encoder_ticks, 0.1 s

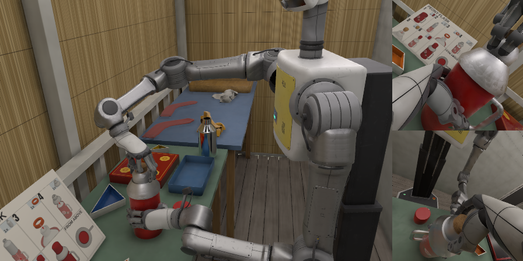R joints 84 30 -91 63 -46 79 75, 578 10 233, 0 -1 -100, -81 59 0, 68, tips 12 9 134, 25 93 136, 7 93 136, -11 44 72. L joints -1 9 -17 98 -150 19 -124, 579 10 91, 43 -85 -31, -89 -45 0, 98, tips 10 5 133, 26 -110 133, 8 -109 136, -10 -109 132. Torso joints 778. Base. Camera 366 926 773, 3 -92 -39, -100 -1 -4
3000,2387,1015,2765,1524,2952,2902,68,12,9,134,25,93,136,7,93,136,-11,44,72,2033,2151,1856,3158,344,2262,641,98,10,5,133,26,-110,133,8,-109,136,-10,-109,132,778,0,0,2048

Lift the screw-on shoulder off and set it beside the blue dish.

2998,2391,1018,2772,1524,2946,2898,68,11,9,134,25,93,136,7,93,136,-11,44,72,2032,2150,1857,3159,343,2266,641,83,-2,-24,133,26,-103,135,7,-94,137,-10,-100,134,778,0,0,2048
